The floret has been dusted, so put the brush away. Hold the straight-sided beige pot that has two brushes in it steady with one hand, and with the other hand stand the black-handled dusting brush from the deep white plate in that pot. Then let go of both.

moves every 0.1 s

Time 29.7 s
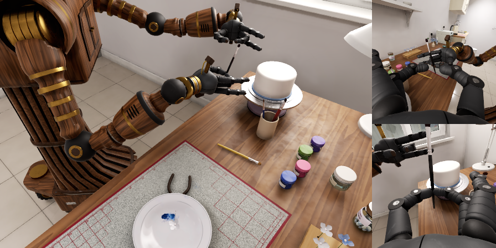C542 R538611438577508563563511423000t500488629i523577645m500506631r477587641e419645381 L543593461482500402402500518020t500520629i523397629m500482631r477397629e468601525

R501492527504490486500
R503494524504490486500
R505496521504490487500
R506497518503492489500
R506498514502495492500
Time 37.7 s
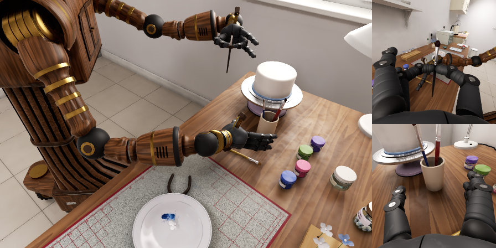C542 R563650406579527556558500418126t500427646i523574647m500571647r477575646e431639378 L541593450482500402402500518000t500512629i523421645m500494630r477421645e466602519

hold
R503501502t500506499i500491500m500491500r500491500
R509503506t500511500i500488500m500488500r500488500
R514504510t500511500i500489500m500489500r500488500
R516505512t500509499i500490499m500490499r500489499
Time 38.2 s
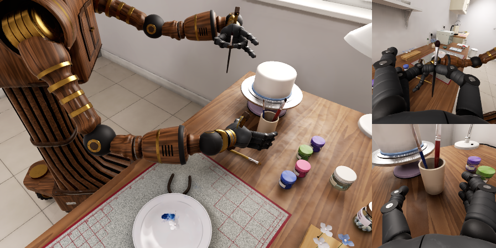C542 R567652409579527556558500418107t500436646i523562647m500561647r477561647e435639382 L541593450482500402402500518000t500512629i523421645m500494630r477421645e466602519

R517506513t500507500i500489500m500490500r500489500
R517506513t500506500i500491500m500496500r500495500
R516505512t500506500i500495500m500496500r500495500
R514504510t500502500i500500499m500500499r500499500
R511503508t500499500i500498500m500497500r500496500
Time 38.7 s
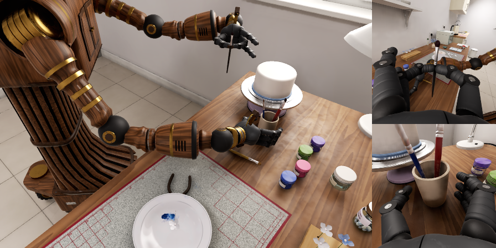C542 R576655415578527556558500419093t500443646i523553646m500554647r477553647e444637390 L541593450482500402402500518000t500512629i523421645m500494630r477421645e466602518

R507502506t500500499i500499500m500498500r500499500
R504501504t500503499m500499500
Rt500505500i500497500m500498500r500498500
R500500500t500504500i500499500m500499500r500499500
Rt500503500i500498500m500498500r500498500
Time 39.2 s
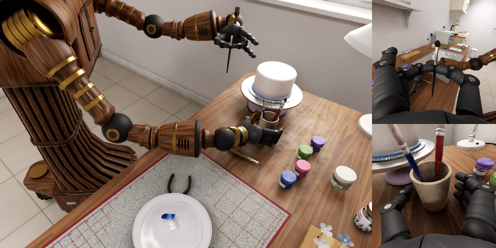C542 R578656417579527556558500418087t500447645i523551646m500551647r477551647e447636392 L541593450482500402402500518000t500512629i523421645m500494630r477421645e466602518

Rt500501500i500501500m500499500r500501500
Rt500507500i500491500m500492500r500491500
Rt500511500i500488500m500488500r500488500
Rt500511500i500488500m500488500r500488500
Rt500509500i500488500m500488500r500488500
Rt500506500i500488500m500488500r500488500
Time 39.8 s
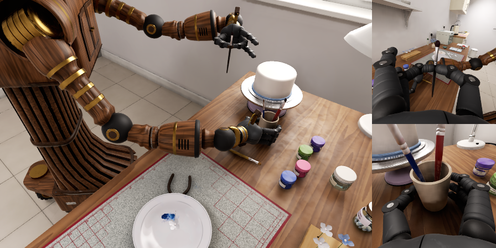C542 R578656417579527556558500418062t500457645i523536647m500537647r477537647e447636392 L541593450482500402402500518000t500512629i523421645m500494630r477421645e466602519

Rt500505500i500490500m500489500r500489500
Rt500499500i500495500m500500499r500501500
Rt500504500i500501500m500500499r500500499
Rt500510499i500500499m500499499r500498499
Rt500514498i500497499m500495499r500494499
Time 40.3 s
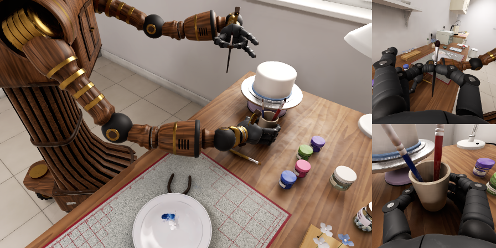C542 R578656417579527556558500418059t500457645i523533647m500535646r477535646e447636392 L541593450482500402402500518000t500512629i523421645m500494630r477421645e466602519

Rt500512498
Rt500512498i500494499m500494499r500493499
hold
Rt500511499m500493500
hold
R500496500
R500491500
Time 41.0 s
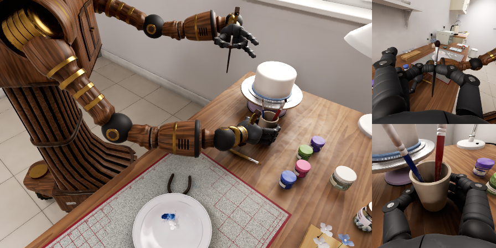C542 R578656417579527556558500418058t500459645i523533646m500534647r477535646e447636392 L541593450482500402402500518000t500512629i523421645m500494630r477421645e466602519

R491484500
R475479500
R463481503
R458488508500500500500
R457494514
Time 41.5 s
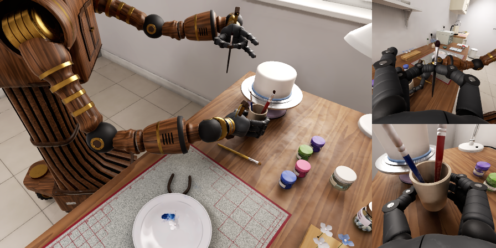C542 R564648418579528555557500418058t500459645i523533646m500534647r477535646e433642386 L541593450482500402402500518000t500512629i523421645m500494630r477421645e467602519

R458498519
R460499523
R462499526 Lt500495497m500504499
R466500530 L498495502
R469501534 L495487504499500499500
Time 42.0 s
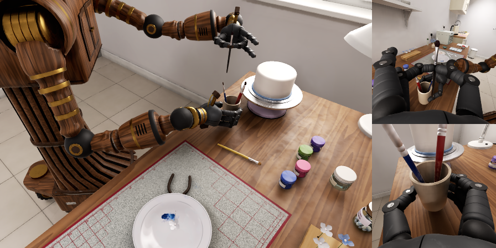C542 R543648432579528555557500418058t500459645i523533646m500534647r477535646e414650389 L541593451482500402402500518000t500511629i523421645m500494631r477421645e466602519

R473503537 L490491511497500497500
R478507538 L484507522496500496500
R484512532 L482524525495500496500
R492514519 L484535519495501497500
R498514507 L486540508495501497500
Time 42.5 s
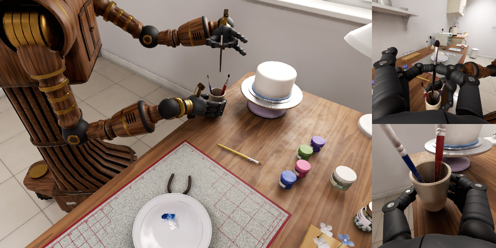C542 R533652449579527555557500418058t500459645i523533646m500534647r477535646e404655407 L534597460483495402402507517000t500511629i523421645m500494631r477421645e459616522

R500511501 L487540495496501496500
R499507499 L489533487497501497500
L492521483498500498500
L495510486499500499500
L498503493
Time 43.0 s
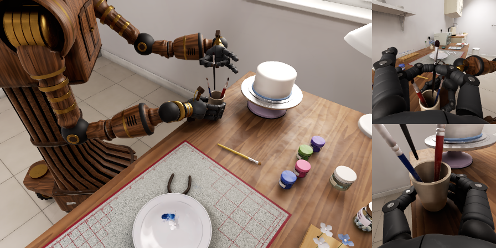C542 R533656449579527555558500418058t500459645i523533646m500534647r477535646e403655408 L528614455481490402402513517000t500511629i523421645m500494631r477421645e454622519

hold
L500499500
hold
L501503501499499500500
L502511502498498502500
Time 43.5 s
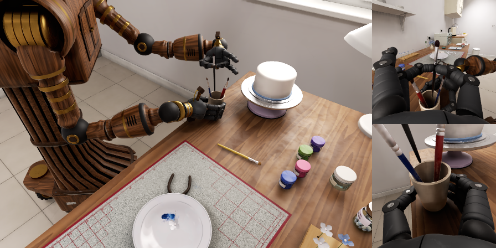C542 R533656449579527555558500418058t500458645i523533646m500534647r477535646e403655408 L529616455482489402402513516000t500511629i523421645m500494631r477421645e454622519

L503518503498497502500
L502521502499498501500
L501523501
L500523501
L500523501
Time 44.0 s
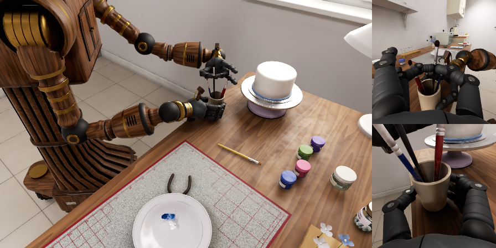C542 R533656449579528555558500418058t500458645i523533646m500534647r477535646e403655408 L530626456484487402402511514000t500511629i523421645m500494631r477421645e454622521

L500523500
L500521500
L500517500
L500513500
L500511500
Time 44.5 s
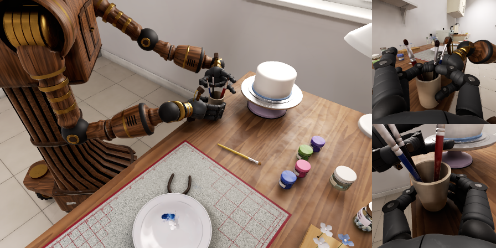C542 R533656449579528555558500418058t500458645i523533646m500534647r477535646e403655408 L530638456484487402402511514000t500511629i523421645m500494631r477421645e458618522

L500506500
L500502500
hold
hold
Lt500497498m500504499
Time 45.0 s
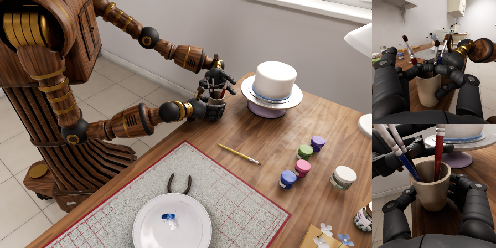C542 R533656449579528555558500418058t500458645i523533646m500534647r477535646e403655408 L530639456484487402402511514000t500511629i523421645m500494631r477421645e459616522

Lt500499499m500501499
Lt500501500m500499500
Lt500502500m500498500
Lt500504500m500496500
Lt500505500i500490495m500492500r500490495
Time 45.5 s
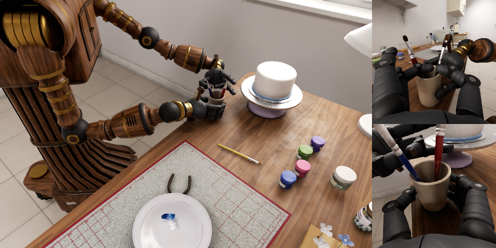C542 R533656449579528555558500418058t500458645i523533646m500534647r477535646e403655408 L530639456484487402402511514005t500514629i523421645m500491631r477421645e459616523

Lt500503500i500486492r500486492
Lt500502500i500487492r500487492
Li500487490m500498500r500487490
Li500489491r500489491
hold
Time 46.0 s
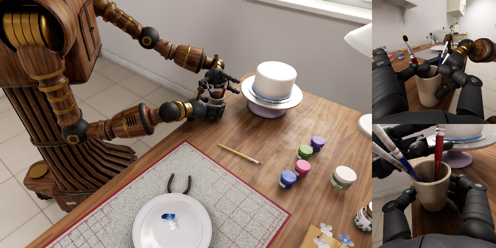C542 R533656449579528555558500418058t500458645i523533646m500534647r477535646e403655408 L530639456484487402402511514013t500516629i523403634m500485631r477403634e459616523

Li500493494r500493494
Li500496496r500496496
Li500496496r500496496
Li500498498r500498498
hold
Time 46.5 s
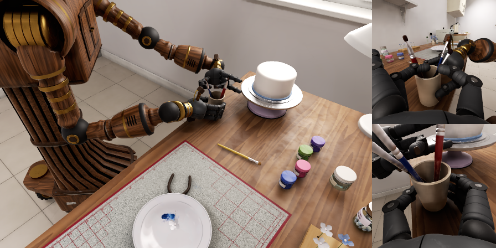C542 R533656449579528555558500418058t500458645i523533646m500534647r477535646e403655408 L530639456484487402402511514013t500516629i523397629m500485631r477397629e459616522

L500500505
L502500512
L504497527
R500499500 L505492541
R500494500 L505486545
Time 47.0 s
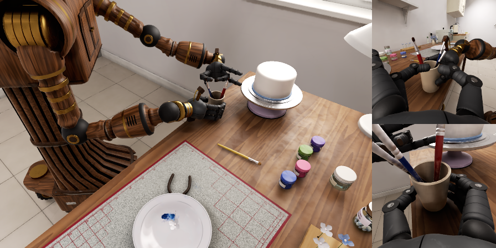C542 R533656449579528555558500418058t500458645i523533646m500534647r477535646e403655408 L532637470485487402402511514013t500516629i523397629m500485631r477397629e460616528

R501487497 L505479541
R506481485 L504477532
R512480472 L502479523
R519485465 L501488511
R525493463 L500496502
